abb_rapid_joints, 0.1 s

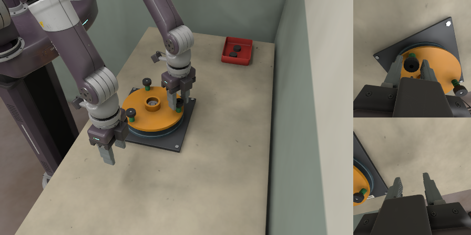R joints 14 32 30 90 -1 28 -13, 446 -289 134, -1 0 -100, 0 -100 0, 46. L joints -24 55 21 60 0 43 -6, 522 -21 101, 0 0 -100, -50 -86 0, 41. Torso joints 830. Base. Camera 757 -650 737, -25 64 -73, 93 36 0
T_ROB_R: MoveAbsJ [14.3,31.8,30.1,90.3,-0.7,27.9,-13.4], vmax, fine, tool0;
T_ROB_R: g_MoveTo 46.1;
T_ROB_L: MoveAbsJ [-24.5,55.1,21.2,60.1,-0.1,43.4,-5.6], vmax, fine, tool0;
T_ROB_L: g_MoveTo 40.6;
Set_torso [829.8];
Set_base [0.0,0.0,0.0];

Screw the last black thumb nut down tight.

T_ROB_L: MoveAbsJ [-24.4,55.1,21.2,60.1,-0.2,43.6,23.3], vmax, fine, tool0;
Set_base [0.0,-0.1,0.0];
